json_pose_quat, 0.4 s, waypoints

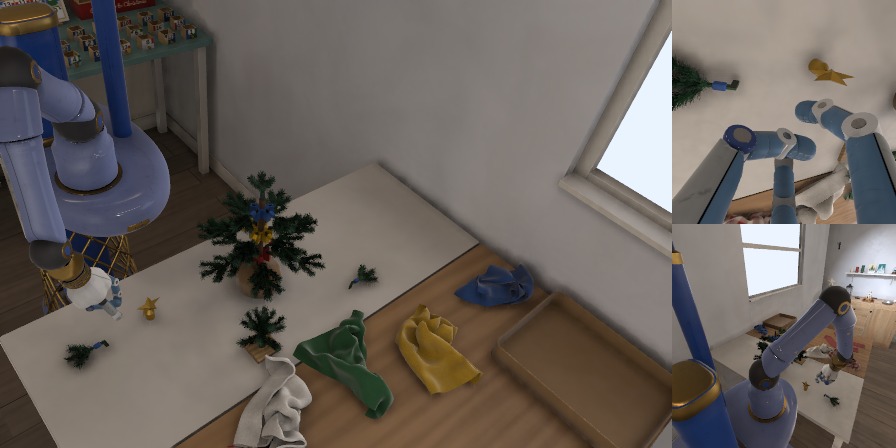R 400 -123 114, 3 34 -94, 43 85 32, 23, tips 0 19 123, 17 10 147, -17 9 147. Base. Camera 1255 -392 1211, -48 55 -68, 66 74 13
{"arm": {"position": [0.400, -0.123, 0.114], "rotation": [0.024, -0.219, -0.960, -0.170], "gripper": 0.023, "thumb": [0.000, 0.019, 0.123], "index": [0.017, 0.010, 0.147], "middle": [-0.017, 0.009, 0.147]}, "base": [0.000, 0.000, 0.000]}

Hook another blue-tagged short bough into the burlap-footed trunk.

{"arm": {"position": [0.401, -0.188, 0.060], "rotation": [-0.015, -0.068, -0.964, -0.255]}}
